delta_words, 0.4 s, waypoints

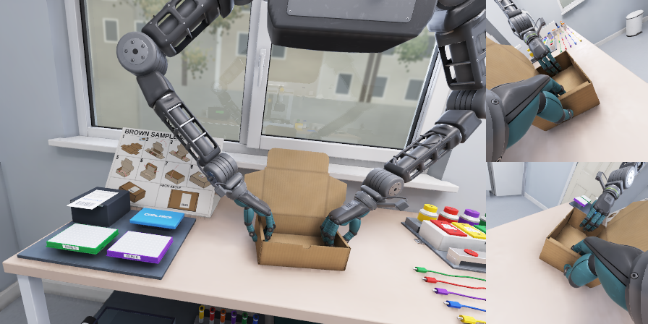R 324 382 548, 0 99 -10, -100 0 -4, 4, tips 20 57 112, 25 76 125, 3 76 131, -15 76 123. L 73 371 543, 7 99 -9, -100 6 -5, 13, tips 17 -44 123, 24 -71 126, 3 -73 128, -14 -73 122. Base. Camera 1230, 2 27 96, 100 -9 0

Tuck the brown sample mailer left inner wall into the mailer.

R left 2 down 1 tipaway 0 close 4t503519484i498484497m500492498r500495499 L right 3 down 1 near 2 tipnear 1 tipleft 5 close 13t504476488i499511497m500501500r503497499 B500500500
